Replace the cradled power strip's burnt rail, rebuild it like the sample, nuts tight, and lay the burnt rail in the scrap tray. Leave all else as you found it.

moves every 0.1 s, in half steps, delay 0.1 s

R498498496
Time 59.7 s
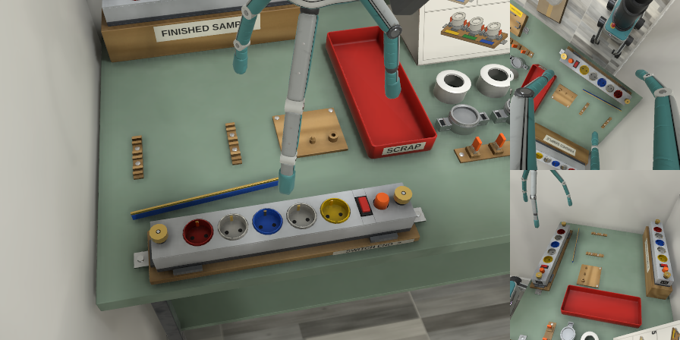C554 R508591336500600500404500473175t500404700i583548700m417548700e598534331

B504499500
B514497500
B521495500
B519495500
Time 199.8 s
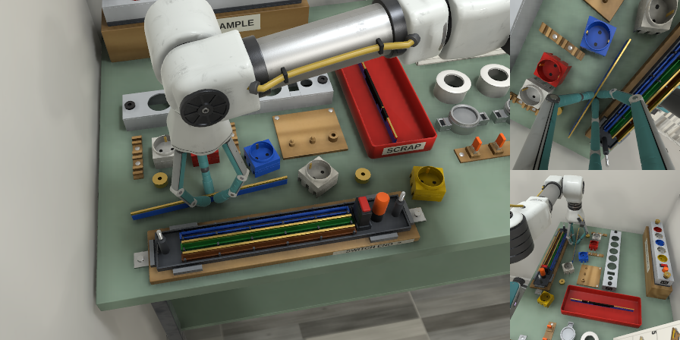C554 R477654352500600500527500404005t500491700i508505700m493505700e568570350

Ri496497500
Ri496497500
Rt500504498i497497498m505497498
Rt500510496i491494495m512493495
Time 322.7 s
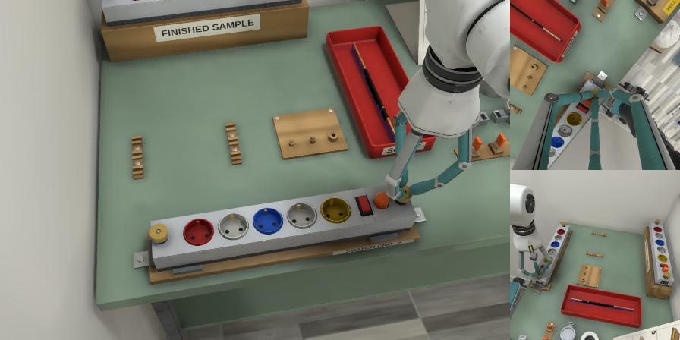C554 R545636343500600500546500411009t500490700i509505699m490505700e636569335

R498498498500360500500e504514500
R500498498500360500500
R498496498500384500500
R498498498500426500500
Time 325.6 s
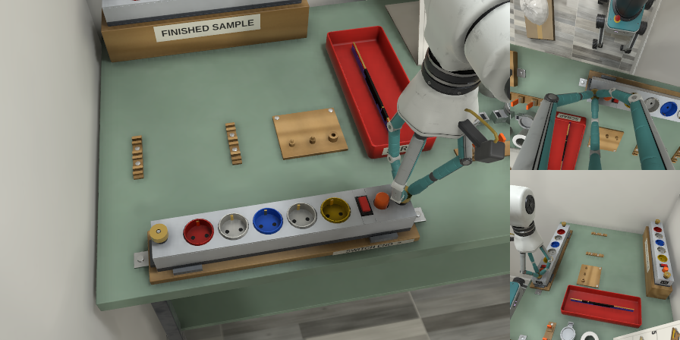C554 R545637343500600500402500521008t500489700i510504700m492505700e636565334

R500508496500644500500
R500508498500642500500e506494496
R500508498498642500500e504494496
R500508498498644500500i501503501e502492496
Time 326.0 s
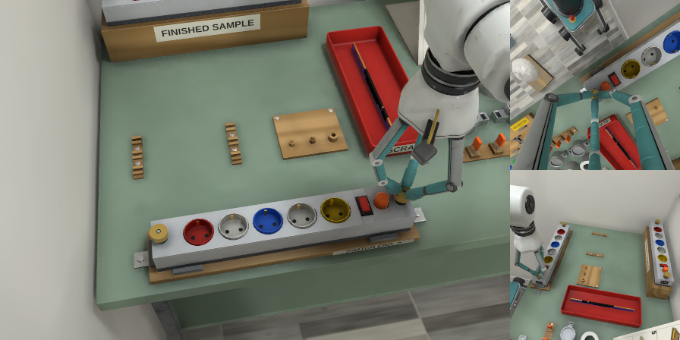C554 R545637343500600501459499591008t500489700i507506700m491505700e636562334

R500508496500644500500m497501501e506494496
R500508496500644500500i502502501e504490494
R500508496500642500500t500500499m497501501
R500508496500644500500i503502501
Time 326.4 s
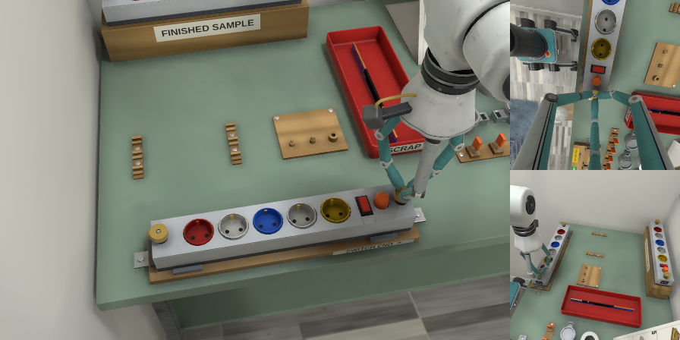C554 R545637343500600500530500595008t500489700i507506699m491505699e636561333

R498508496500636500500
R498508498500598500500i504501501
Rt500500501
Ri505501502
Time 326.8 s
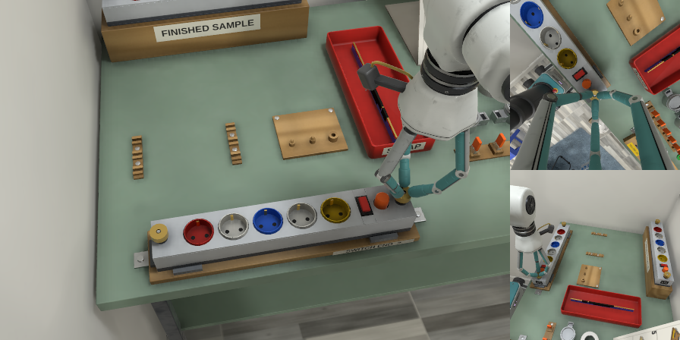C554 R545637343500600501587499549008t500489699i507506699m491506699e636559333

hold
Ri505501502
Ri506501502
R498502496
R498496496m496499502
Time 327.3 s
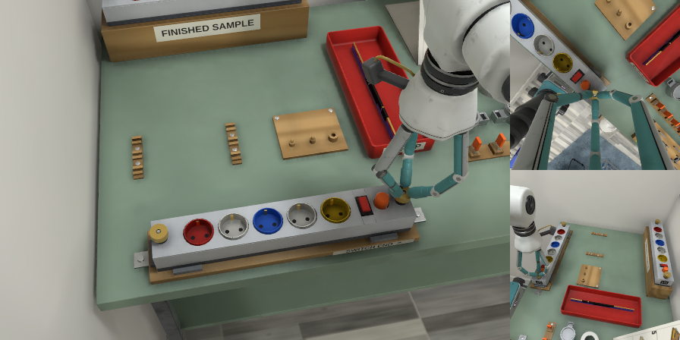C554 R545637343500600501591499542008t500489700i507506699m491506699e636559333

R498492496500476500500i507501502
R498492496500432500500i506500502
R500494496500392500500i499499500m499500501
R500496496500370500500i496499499m502500499e508514498
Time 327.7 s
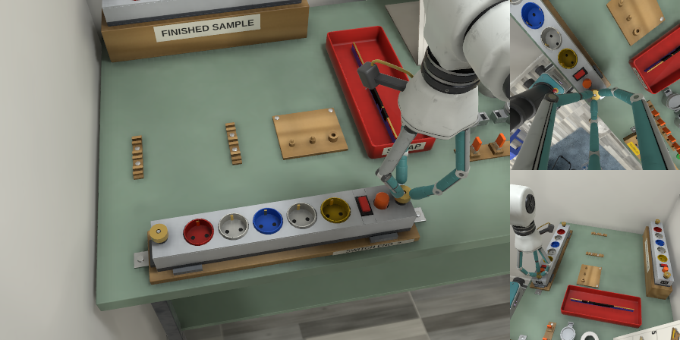C554 R545637343500600500580499560014t500489700i514507701m487505701e636560333

R500498498500362500500m503500499
R498498498500360500500
R498498498500360498500e506510500
R498498498500358498500
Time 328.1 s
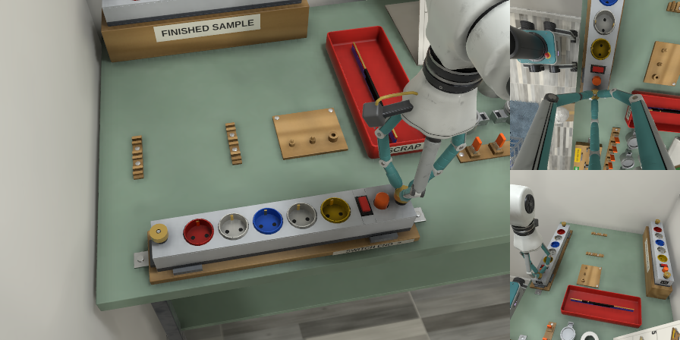C554 R545637343500600500512500599010t500489700i510506700m490505700e636562333

R498498498500358498500
R498498496500358500500
R498498498500360500500e508510498
R500498498500360500500
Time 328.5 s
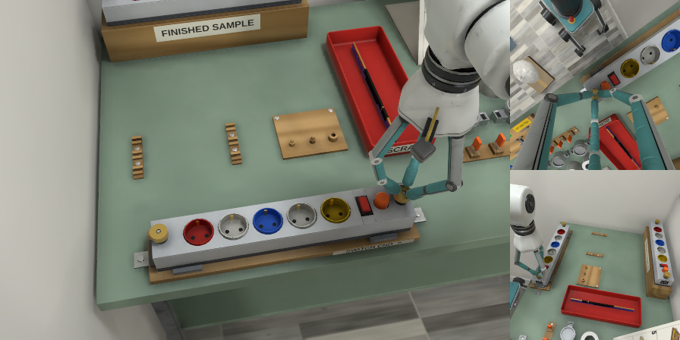C554 R545637343500600500435500576010t500489700i510506700m490505700e636564334

R498498498500358498500
R498498498500358498500
R498498498500358498500e504516502
R498498498500358500500
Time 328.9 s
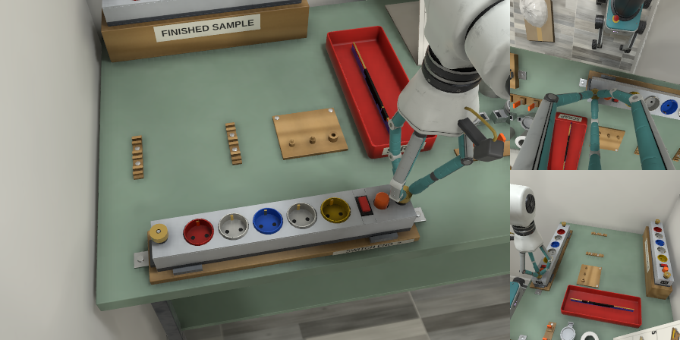C554 R545637343500600500400500503010t500489700i510506700m490505700e636565334

R500498496500358500500e504512498
R500498496500360500500
R498498496500360500500e504508498
R498498498500358500500
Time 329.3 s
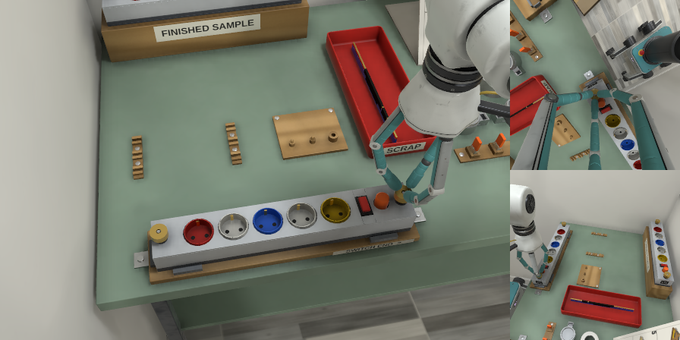C554 R545636343500600500430500429010t500489700i510506700m490505700e636567334

R498500498500358500500
R498498498500358500500e502514500
R500498498502360500500
R500498498502360500500e502510498
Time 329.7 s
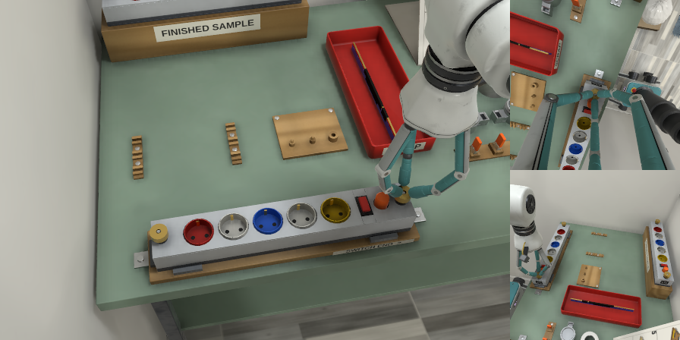C554 R545637343500600500506500400010t500489700i510506700m490505700e636569335

R500498496500358500500
R498496496500358500500
R498498496500358500500e506510498
R498498498500358500500
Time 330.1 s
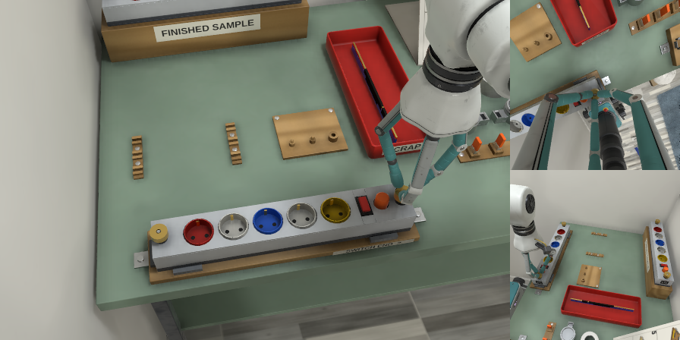C554 R545637343500600500584500445010t500489700i510506700m490505700e636571335

R498498498500384500500
R498498498500428500500
hold
hold
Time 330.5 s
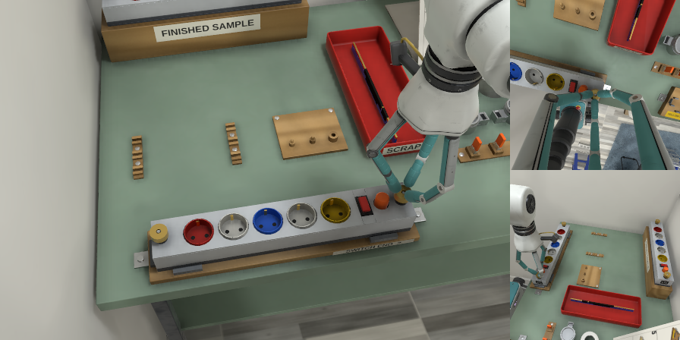C554 R545637343500600500600500492010t500489700i510506700m490505700e636572335

hold
hold
R500506498
R500512498502508500500
R500512498502546500500
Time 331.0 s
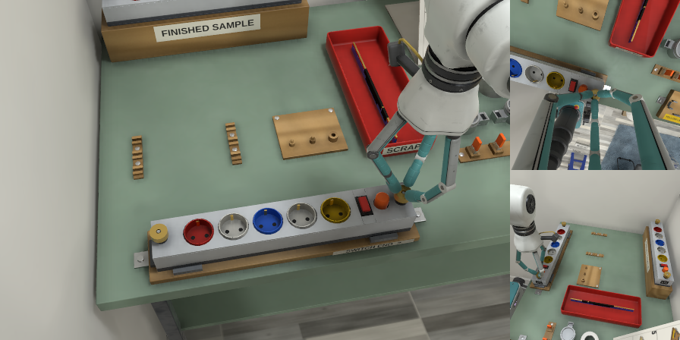C554 R545637343500600500600500494010t500489700i510506700m490505700e636573335

R498508498500590500500i499500500m501500500e508498496
R498508498500622500500m501500500e508494496
R498508498500636500500e508494496
R498508496500642500500e508494496
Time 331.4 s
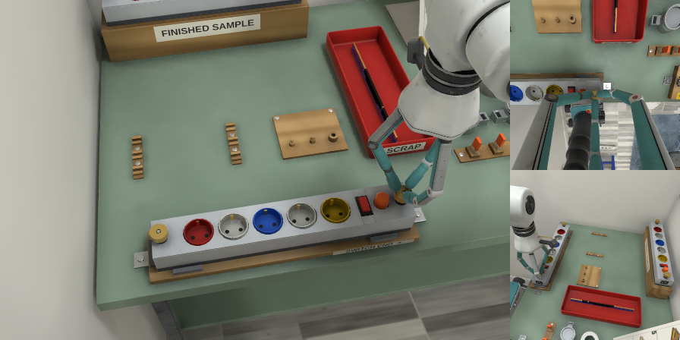C554 R545637343500600500589500455009t500489700i510504699m490506699e636572335

R498508496500642500500
R498508496500642500500i499502501
R498508498500642500500i498502501
R498508498500644500500m501498501e508496496
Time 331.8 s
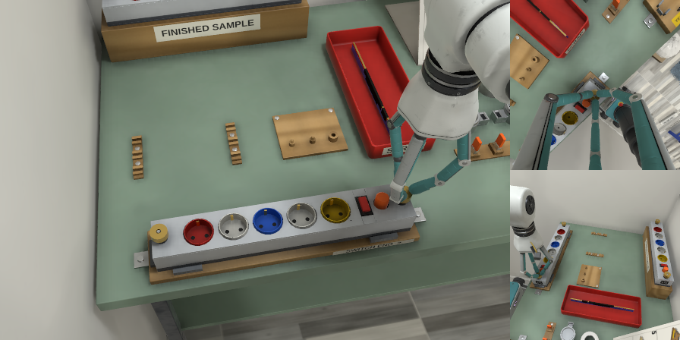C554 R545638343500600500529500404009t500489700i510504699m491506699e636570335

R498508498500644500500i498503501e508496496
R498508498500644500500e506494496
R498508498500644500500m500498501e508496496
R498508498500644500500i497503501e508496496
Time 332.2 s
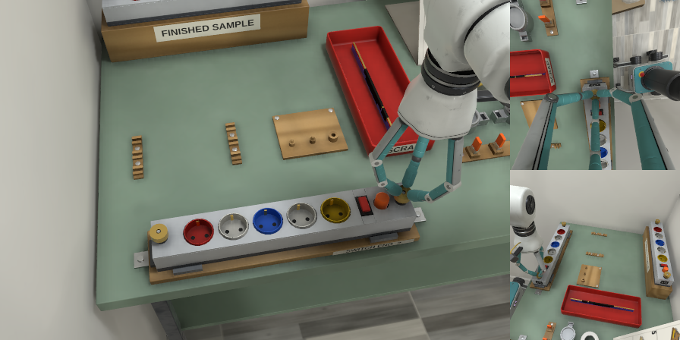C554 R545637343500600500448500414009t500489700i510504699m491506699e636569335

R500508498500642500500e506500496
R500508498500642500500e506500496
R500508498500642500500i496504501e506498496
R500508498500644500500i496504500e504496496
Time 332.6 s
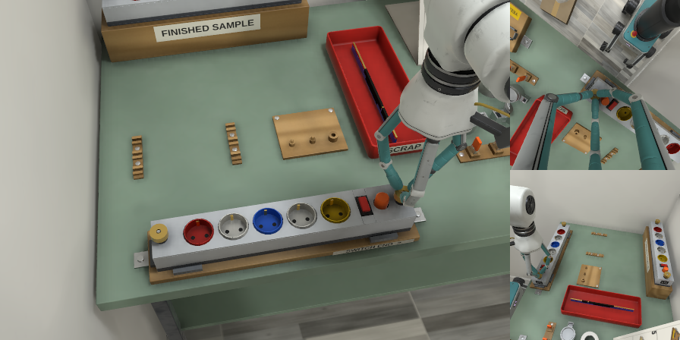C554 R545637343500600500402500480009t500489700i510504700m491505700e636567334

R500508498500644500500e504496496
R500508498500644500500i496504500m499499500e506498496
R500508496500642500500e506496496
R500508496500642500500e504494496
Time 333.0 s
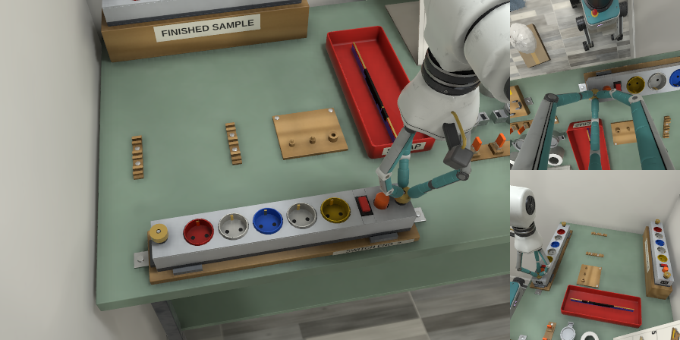C554 R545638343500600500419500559007t500489700i508506699m492505699e636566334

R500508496500644500500m498499501e506494496
R500506496498644500500i500502501e506496496
R500506496498644500500t500501499i501501501
R498506496498642500500i502501501
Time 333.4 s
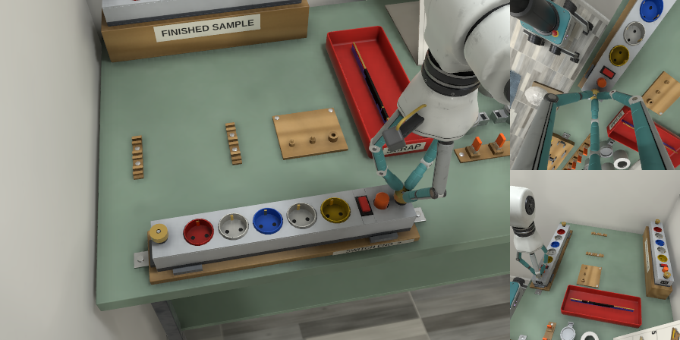C554 R545638343500600501489499599007t500489700i506507699m492505699e636564334

R498506496500642500500i503501501m497500501e504498498
R498508496500642500500
R498506496500636500500t500501500i504500502m497500502e504492496
R498506496500598500500
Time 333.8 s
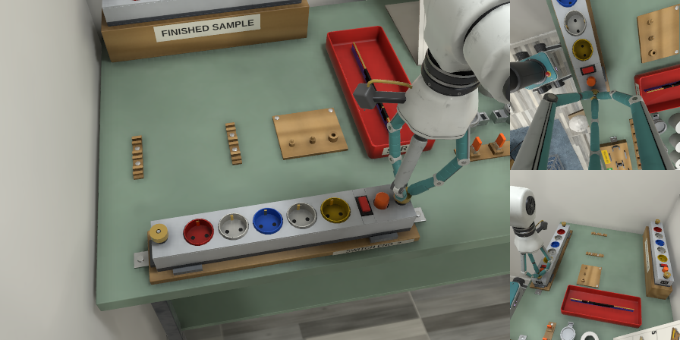C554 R545638343500600500573500569007t500489699i506506699m491505699e636562334

R498506496500554500500t500503499i499496500m503498500
Rt500506498i494494497m507496497
hold
hold
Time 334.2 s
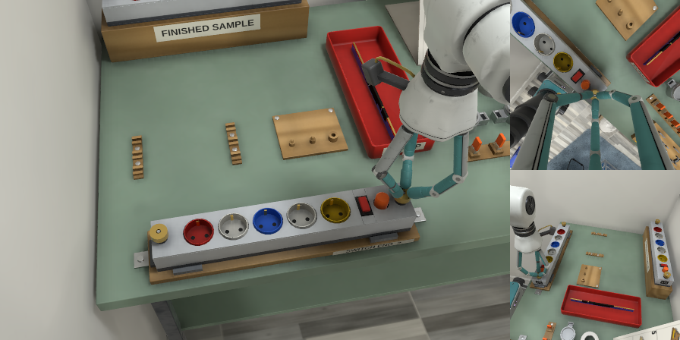C554 R545638343500600500591500542005t500490699i506506699m494504698e636561333

R500506498t500504499i496494498m502499499
R500498498t500503499i497495498m500501500
R500482498t500498500i502498500m495503501
R500476498500476500500t500493501i508504501m490507502
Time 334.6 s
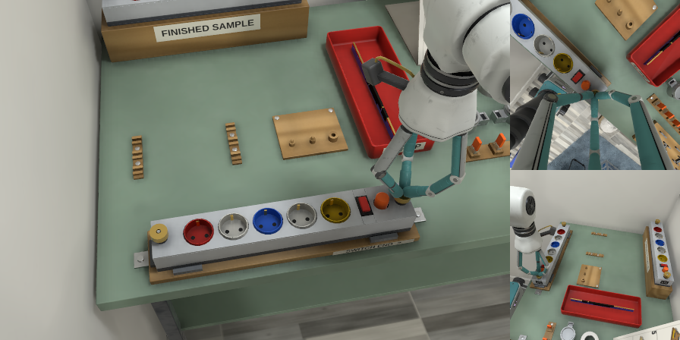C554 R545638343500600500591500541001t500491698i505503698m495502697e636562333

R500476496500434500500t500490501i510506502m490507502
R500488496500396500500e504508498
R498496498500374500500e502512500
R498498498500366500500
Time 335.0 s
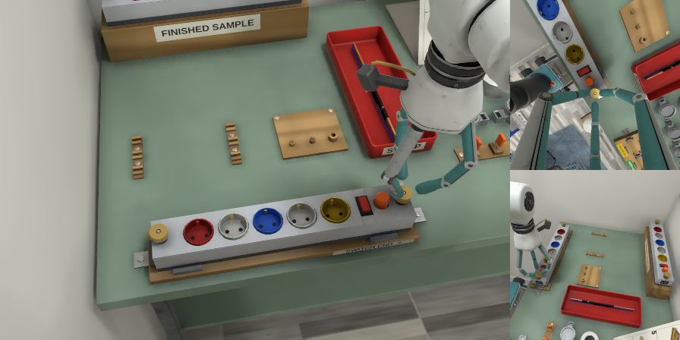C554 R545635343500600500561500579024t500481699i515509700m485509699e636562333

R498498498500364500500
R498498496500364500500e504514500
R498498498500364500500
R498498498500364500500
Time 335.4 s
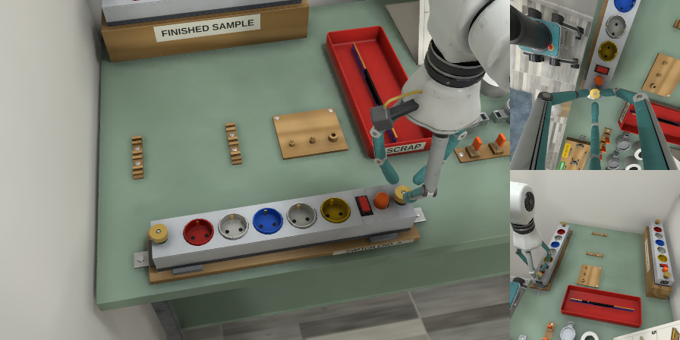C554 R545635343500600500495500600024t500481699i515509700m484509699e636563334

R498498498500364500500e502512500
R498498498500364500500
R500498498502364500500
R500498496502364500500e504510498
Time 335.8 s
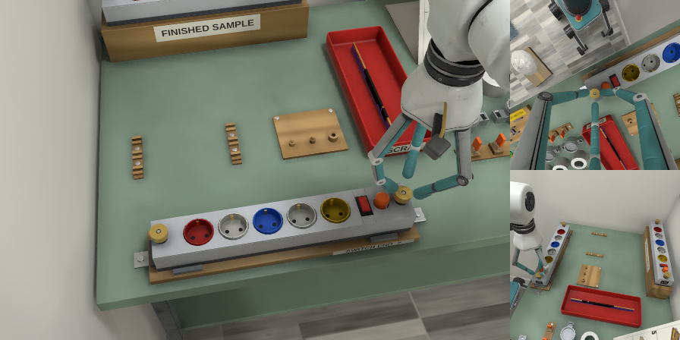C554 R545635343500600500425500566024t500481699i515509700m484509699e636565334

R500498496500364498500
R498498496500364498500
R498498498500364500500
R498498498500364500500e508510498
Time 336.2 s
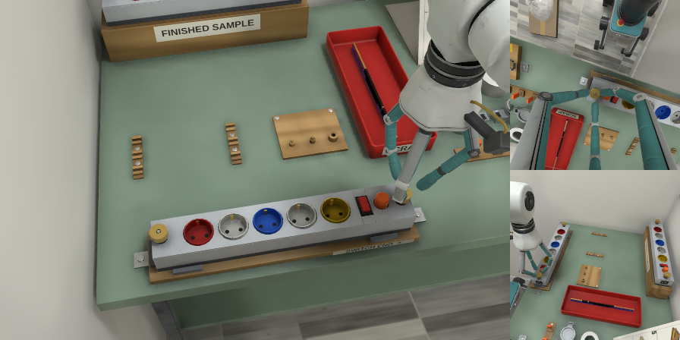C554 R545635343500600500401500483024t500481699i515509700m484509699e636568335

R500498498500364500500
R498498498502364500500
R498498498500364500500
R498498498500364500500
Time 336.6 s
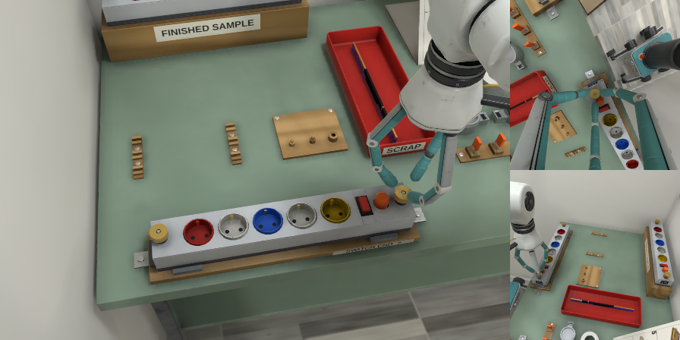C554 R545635343500600500436500424024t500481699i515509700m484509699e636569335

R498498498500364500500e502512500
R498498496502364500500
R498498496502364500500
R500498496502364500500e502512498
